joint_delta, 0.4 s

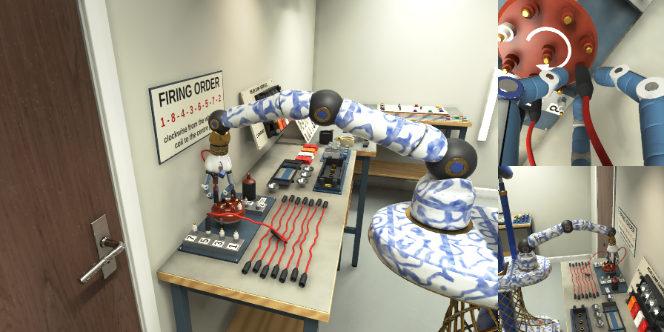R joints -5 63 -13 45 13 66 -8, 722 -3 128, 11 0 -99, 99 4 11, 29, tips 0 -22 146, 20 12 147, -20 12 146. Torso joints 579. Base. Camera 271 894 623, 32 -87 -37, -94 -34 -3

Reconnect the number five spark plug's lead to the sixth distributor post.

R489413497593492496493499t500500500i500500500m499500500 B500500500
